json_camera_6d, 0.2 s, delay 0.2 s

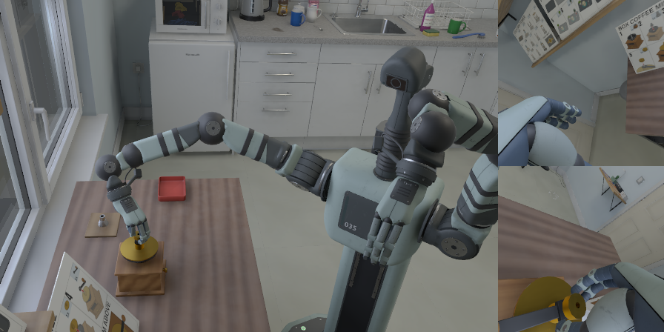R -304 188 1251, -6 83 55, 69 43 -58, 32, tips 12 17 105, 21 62 106, 5 62 105, -9 35 49. L 228 128 788, -6 84 54, 57 -42 71, 81, tips 13 10 103, 18 -89 104, 3 -89 105, -11 -90 102. Base. Camera 1023, 7 -84 -54
{"right": {"position": [-0.304, 0.188, 1.251], "rotation": [0.722, -0.345, 0.600, 0.689, 0.433, -0.581], "gripper": 0.032, "thumb": [0.012, 0.017, 0.105], "index": [0.021, 0.062, 0.106], "middle": [0.005, 0.062, 0.105], "ring": [-0.009, 0.035, 0.049]}, "left": {"position": [0.228, 0.128, 0.788], "rotation": [-0.820, -0.353, 0.451, 0.569, -0.415, 0.709], "gripper": 0.081, "thumb": [0.013, 0.010, 0.103], "index": [0.018, -0.089, 0.104], "middle": [0.003, -0.089, 0.105], "ring": [-0.011, -0.090, 0.102]}, "base": [0.000, 0.000, 0.000]}

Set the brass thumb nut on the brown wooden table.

{"right": {"position": [-0.303, 0.189, 1.250], "rotation": [0.995, 0.090, -0.033, -0.077, 0.546, -0.834], "gripper": 0.034, "thumb": [0.012, 0.016, 0.105], "index": [0.020, 0.062, 0.106], "middle": [0.005, 0.062, 0.105], "ring": [-0.008, 0.034, 0.054]}, "left": {"position": [0.228, 0.128, 0.787], "rotation": [-0.820, -0.354, 0.450, 0.569, -0.416, 0.709], "gripper": 0.081, "thumb": [0.013, 0.010, 0.103], "index": [0.018, -0.089, 0.104], "middle": [0.003, -0.089, 0.105], "ring": [-0.011, -0.090, 0.102]}, "base": [0.000, 0.000, 0.000]}
